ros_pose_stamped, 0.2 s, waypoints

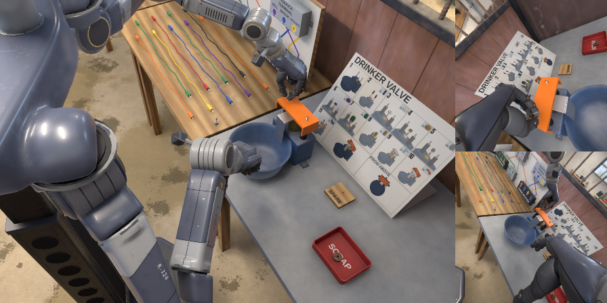R 362 -70 233, 0 0 -100, 72 70 0, 96, tips 16 -12 123, 24 105 124, 6 106 126, -10 40 66, -21 40 59. L 602 196 209, 0 0 -100, -86 51 0, 5, tips 15 -35 124, 24 -54 126, 7 -56 125, -10 -43 56, -22 -42 51. Base. Camera 215 -581 978, 15 61 -78, 97 -25 -1
right_pose: {position: {x: 0.3618, y: -0.0695, z: 0.2331}, orientation: {x: -0.389, y: -0.921, z: 0.000, w: 0.002}}
right_gripper: {position: 0.0960}
right_thumb: {thumb_x: 0.0156, thumb_y: -0.0117, thumb_z: 0.1230}
right_index: {index_x: 0.0241, index_y: 0.1054, index_z: 0.1244}
right_middle: {middle_x: 0.0062, middle_y: 0.1060, middle_z: 0.1256}
right_ring: {ring_x: -0.0096, ring_y: 0.0400, ring_z: 0.0661}
right_little: {little_x: -0.0215, little_y: 0.0396, little_z: 0.0591}
left_pose: {position: {x: 0.6021, y: 0.1960, z: 0.2087}, orientation: {x: -0.495, y: 0.869, z: 0.000, w: 0.002}}
left_gripper: {position: 0.0048}
left_thumb: {thumb_x: 0.0151, thumb_y: -0.0353, thumb_z: 0.1239}
left_index: {index_x: 0.0239, index_y: -0.0539, index_z: 0.1256}
left_middle: {middle_x: 0.0068, middle_y: -0.0564, middle_z: 0.1252}
left_ring: {ring_x: -0.0099, ring_y: -0.0434, ring_z: 0.0559}
left_little: {little_x: -0.0219, little_y: -0.0419, little_z: 0.0509}
base: {forward: 0.0000, left: 0.0000, turn_left: 0.000}

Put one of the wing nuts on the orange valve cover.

right_pose: {position: {x: 0.3615, y: -0.0695, z: 0.2332}, orientation: {x: -0.389, y: -0.921, z: 0.000, w: 0.002}}
right_thumb: {thumb_x: 0.0155, thumb_y: -0.0120, thumb_z: 0.1236}
right_index: {index_x: 0.0240, index_y: 0.1051, index_z: 0.1244}
right_middle: {middle_x: 0.0062, middle_y: 0.1059, middle_z: 0.1255}
right_ring: {ring_x: -0.0097, ring_y: 0.0400, ring_z: 0.0654}
right_little: {little_x: -0.0213, little_y: 0.0395, little_z: 0.0585}
left_pose: {position: {x: 0.6016, y: 0.1944, z: 0.2081}, orientation: {x: -0.495, y: 0.869, z: 0.001, w: 0.001}}
left_gripper: {position: 0.0000}
left_thumb: {thumb_x: 0.0161, thumb_y: -0.0473, thumb_z: 0.1199}
left_index: {index_x: 0.0223, index_y: -0.0481, index_z: 0.1235}
left_middle: {middle_x: 0.0062, middle_y: -0.0493, middle_z: 0.1221}
left_ring: {ring_x: -0.0102, ring_y: -0.0438, ring_z: 0.0554}
left_little: {little_x: -0.0213, little_y: -0.0413, little_z: 0.0509}
